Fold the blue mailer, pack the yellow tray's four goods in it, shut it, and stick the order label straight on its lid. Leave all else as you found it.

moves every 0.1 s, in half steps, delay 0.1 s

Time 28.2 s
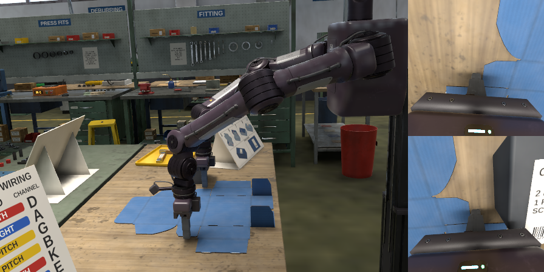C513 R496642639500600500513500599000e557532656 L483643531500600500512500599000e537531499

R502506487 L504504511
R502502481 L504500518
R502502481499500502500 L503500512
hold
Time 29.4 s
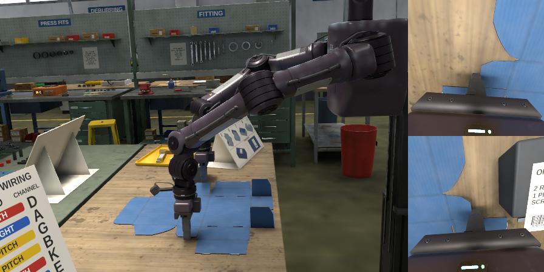C513 R495633634500600501512499599000e556526657 L483643532500600498512502599000e537532500

R498466446
R496484429 L504498508
R495502421
R496512432
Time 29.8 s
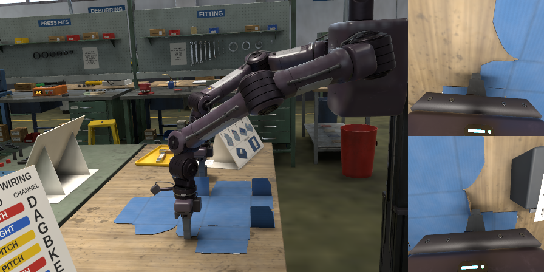C513 R493629620500600500512500599000e553525650 L483643533500600499512501599000e537532500

R498518443
R501528453
R500536460
R502540471
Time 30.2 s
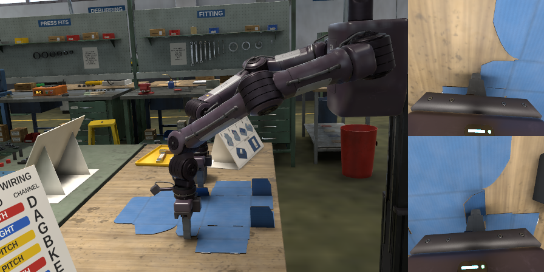C513 R492635609500600500512500599000e551531639 L483643533500600500512500599000e537532500

R502538481
R502526491
R504514498
R504510501 L504498505
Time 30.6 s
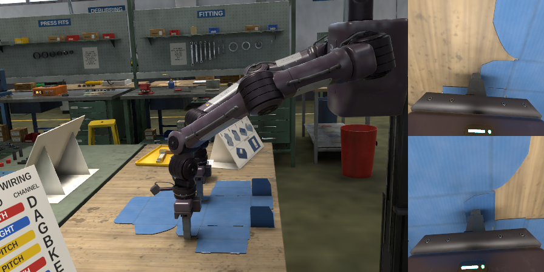C513 R492640606500600500512500599000e552535633 L483642533500600500512500599000e537532500

R506512502 L504500511
L504496511
L504488511
R504512501 L503476512
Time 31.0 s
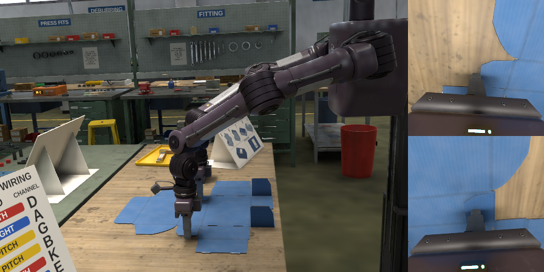C513 R492641606500600500512500599000e552535633 L483641533499600499512501599000e537531500

L505464516
L505456526e497474500
L506454535e494472508
L508458549
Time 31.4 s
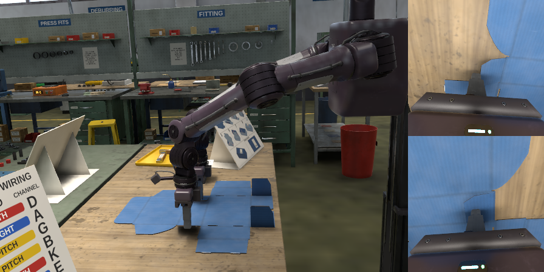C513 R492641606500600501512500599000e552535632 L484632536499600499512501599000e536526499

L510466560
L510484573
L511504581
L510518573
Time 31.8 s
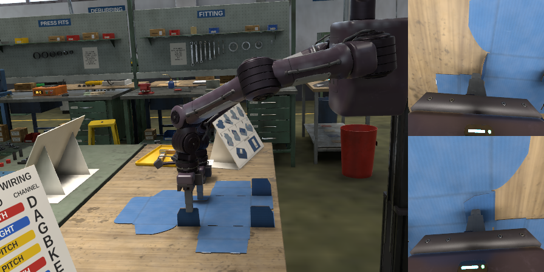C513 R492641606500600500512500599000e552535632 L486628550500600499512501599000e535525507

L505520559
L505530546
L505538539
R506506502 L506542529
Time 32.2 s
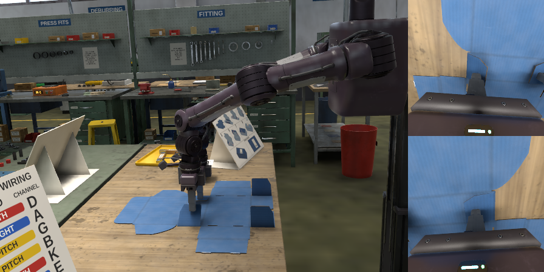C513 R492641606500600500512500599000e552535632 L487635562500600500512500599000e536530518

R506500502 L504538521
R506498502 L503522510
hold
hold
